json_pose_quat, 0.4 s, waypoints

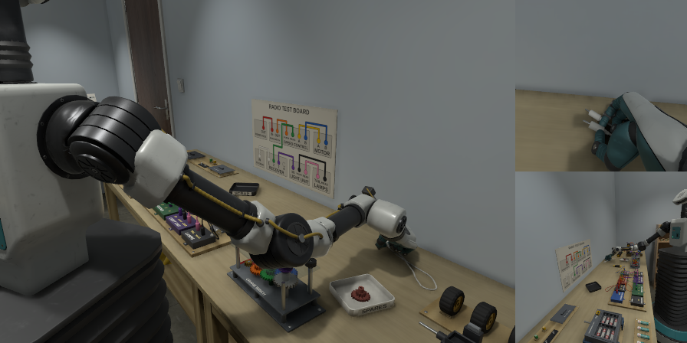R 612 -535 10, 37 35 -86, 69 -72 0, 0, tips 18 36 107, 18 57 109, 6 44 65, -9 41 58, -21 40 52. Base. Camera -334 -564 533, 87 39 -31, 40 -91 -3
{"arm": {"position": [0.612, -0.535, 0.010], "rotation": [0.099, -0.895, -0.358, -0.246], "gripper": 0.000, "thumb": [0.018, 0.036, 0.107], "index": [0.018, 0.057, 0.109], "middle": [0.006, 0.044, 0.065], "ring": [-0.009, 0.041, 0.058], "little": [-0.021, 0.040, 0.052]}, "base": [0.000, 0.000, 0.000]}

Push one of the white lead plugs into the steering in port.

{"arm": {"position": [0.612, -0.535, 0.024], "thumb": [0.019, 0.048, 0.100], "index": [0.022, 0.044, 0.101], "middle": [0.006, 0.045, 0.062], "ring": [-0.010, 0.042, 0.056], "little": [-0.021, 0.042, 0.050]}}
